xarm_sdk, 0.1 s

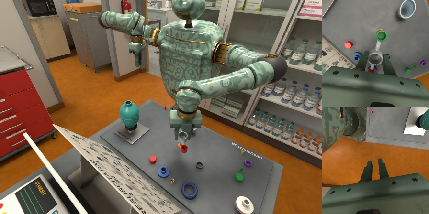R 333 -149 271, 0 0 -100, 94 34 0, 18. L 524 284 143, -3 -3 -100, -64 77 0, 39. Base. Camera 925 489 625, -62 -49 -61, -63 77 2
right.set_servo_cartesian([332.6, -148.6, 270.6, 179.8, 0.2, 110.0])
right.set_gripper_position(141)
left.set_servo_cartesian([524.0, 284.0, 143.0, 179.9, -2.5, -140.3])
left.set_gripper_position(298)
base.move(0.0, 0.0, 0.0)

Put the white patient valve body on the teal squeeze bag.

right.set_servo_cartesian([332.5, -148.8, 270.6, 179.8, 0.2, 110.0])
left.set_servo_cartesian([527.1, 261.9, 153.4, 180.3, -2.8, -149.8])
left.set_gripper_position(281)
base.move(0.0, 0.1, 0.0)
